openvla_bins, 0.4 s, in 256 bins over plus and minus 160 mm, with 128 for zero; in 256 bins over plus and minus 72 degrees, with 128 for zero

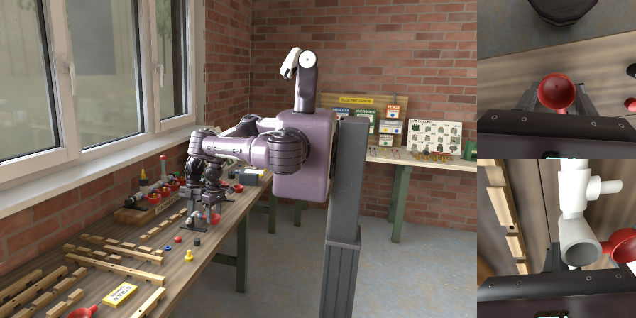R -218 249 1507, -10 99 2, 95 10 -31, 0. L -108 258 1467, -2 97 26, -56 21 -80, 59. Base. Camera 692, 2 -96 -27

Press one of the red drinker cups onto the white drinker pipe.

128 128 128 128 128 128 0 127 128 128 128 128 128 113 128 128 128
